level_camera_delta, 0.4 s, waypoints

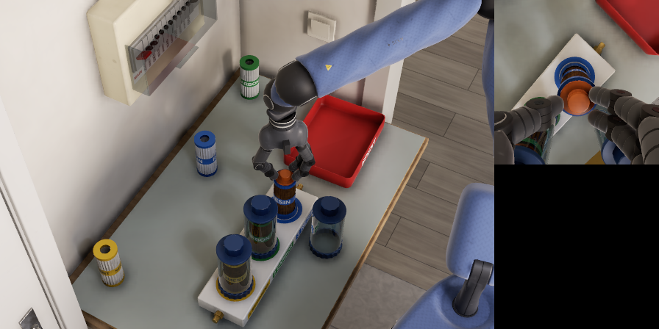R 69 1415 1140, 4 100 2, 99 -5 16, 28, tips 0 -27 176, 15 24 178, -15 25 178. Camera 2472, -1 77 63, 100 1 0

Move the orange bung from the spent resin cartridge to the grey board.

R500507501500500500487t500510497i500491498m500492498
